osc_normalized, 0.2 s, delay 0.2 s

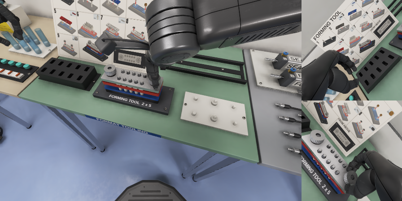R 453 -8 98, 0 0 -100, 100 6 0, 31, tips 11 19 124, 25 63 125, 8 68 126, -10 43 56, -22 42 51. L 530 392 181, 7 -4 -100, -84 53 -8, 18, tips 15 -30 125, 24 -63 126, 6 -63 125, -10 -40 66, -21 -39 60. Camera 159 2 396, 58 -1 -82, 0 -100 0

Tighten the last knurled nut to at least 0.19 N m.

[0.016, 0.047, 0.095, 0.005, 0.001, 0.065, 0.03, 0.010, 0.011, 0.001, -0.003, 0.017, 0.000, -0.003, 0.008, 0.000, 0.000, -0.007, 0.025, 0.005, -0.006, 0.025, 0.000, 0.000, 0.000, 0.000, 0.000, 0.000, 0.62, 0.000, 0.000, 0.000, 0.000, 0.000, 0.000, 0.000, 0.000, 0.000, 0.000, 0.000, 0.000, 0.000, 0.000, 0.000]
